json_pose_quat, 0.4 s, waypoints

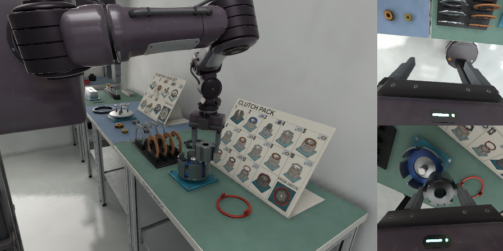R 508 -59 148, 0 0 -100, 59 -81 0, 68. L 339 385 331, 0 0 -100, 0 -100 0, 110. Base. Camera 31 -666 495, 52 79 -33, 84 -54 3
{"right": {"position": [0.508, -0.059, 0.148], "rotation": [0.002, 0.950, 0.311, -0.002], "gripper": 0.068}, "left": {"position": [0.339, 0.385, 0.331], "rotation": [0.001, 1.000, 0.000, -0.002], "gripper": 0.110}, "base": [0.000, 0.000, 0.000]}

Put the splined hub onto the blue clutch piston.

{"right": {"position": [0.501, -0.005, 0.145], "rotation": [0.003, 0.965, 0.261, -0.002], "gripper": 0.058}, "left": {"position": [0.339, 0.386, 0.331]}}
